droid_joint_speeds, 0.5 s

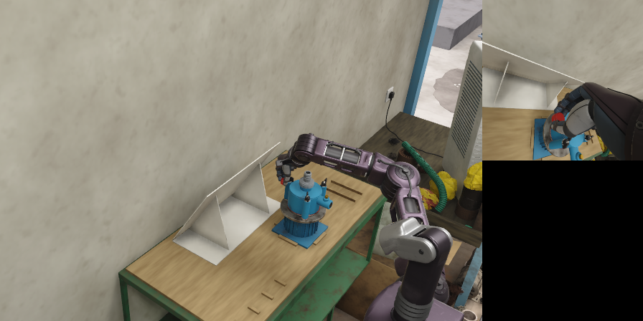R joints 121 55 -114 79 74 -74 57, 589 -386 316, 2 -2 -100, 83 -56 3, 12, tips 13 24 105, 20 47 105, 6 50 105, -8 36 47, -19 35 43. Torso joints 736. Base. Camera -83 770 1238, 49 -68 -54, -79 -61 5

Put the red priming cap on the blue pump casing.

[-0.08, 0.47, 0.12, -0.07, 0.25, 0.34, -1.06, 1.00, 0.000, 0.000, 0.000, 0.000, 0.000, 0.000, 0.000, 0.000, 0.000, 0.000, 0.000, 0.000, 0.000, 0.000, 0.000, 0.000, 0.000, 0.000, -0.005]
